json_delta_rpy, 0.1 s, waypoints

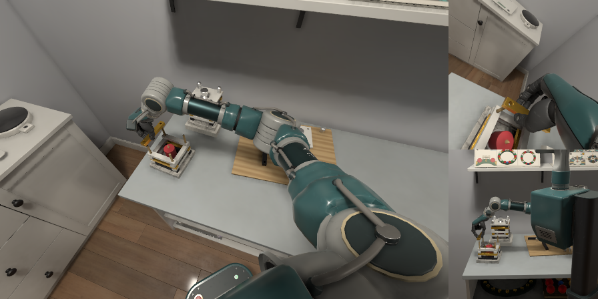R 630 18 163, -1 1 -100, 77 63 -1, 13, tips 14 31 125, 22 59 126, 4 59 125, -10 40 66, -21 39 60. Base. Head -26 54. Camera 120 -35 673, 53 -26 -81, -44 -90 0

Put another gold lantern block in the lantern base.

{"arm": {"position": {"x": 0.0, "y": 0.0, "z": -16.0}, "rotation": {"roll": 0.1, "pitch": 0.0, "yaw": -0.2}, "grip": 0.01, "thumb": {"thumb_x": 2.6, "thumb_y": 19.0, "thumb_z": -5.8}, "index": {"index_x": -0.7, "index_y": -7.1, "index_z": -2.2}, "middle": {"middle_x": 0.3, "middle_y": -8.1, "middle_z": -3.2}, "ring": {"ring_x": -0.2, "ring_y": 0.0, "ring_z": 0.2}, "little": {"little_x": 0.3, "little_y": 0.0, "little_z": 0.1}}, "base": {"forward": 0.1, "left": 0.1, "turn_left": 0.0}, "head": {"pan": 0.2, "tilt": 0.0}}
